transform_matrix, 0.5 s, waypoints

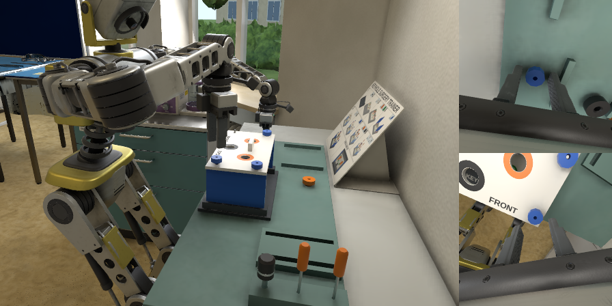R 364 -116 212, 0 0 -100, 67 -74 0, 40. L 421 407 28, 0 0 -100, 4 -100 0, 40. Base. Camera 567 -849 496, -21 90 -39, 97 24 2
right matrix: 0.743 0.669 0.002 0.364 0.669 -0.743 0.001 -0.116 0.002 0.000 -1.000 0.212; gripper: 0.040
left matrix: 0.999 0.038 0.001 0.421 0.038 -0.999 0.000 0.407 0.001 0.000 -1.000 0.028; gripper: 0.040
base: 0.000 0.000 0.000

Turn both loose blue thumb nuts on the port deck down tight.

right matrix: 0.747 0.665 0.000 0.364 0.665 -0.747 0.001 -0.116 0.001 0.000 -1.000 0.212
left matrix: 0.999 0.036 0.002 0.421 0.036 -0.999 0.004 0.407 0.002 -0.004 -1.000 0.029; gripper: 0.000
